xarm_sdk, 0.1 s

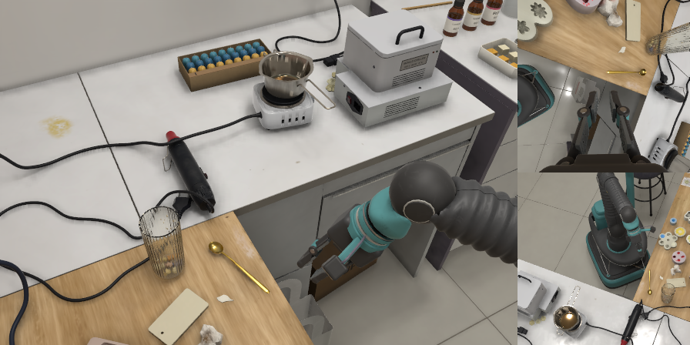R 446 3 841, 51 6 -86, 83 -32 46, 20. Camera 394 450 1499, 22 -67 -71, -95 -31 1
arm.set_servo_cartesian([446.2, 2.8, 841.0, 151.7, -12.0, 75.4])
arm.set_gripper_position(173)

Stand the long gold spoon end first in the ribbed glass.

arm.set_servo_cartesian([459.5, 4.2, 839.9, 150.5, -5.8, 82.6])
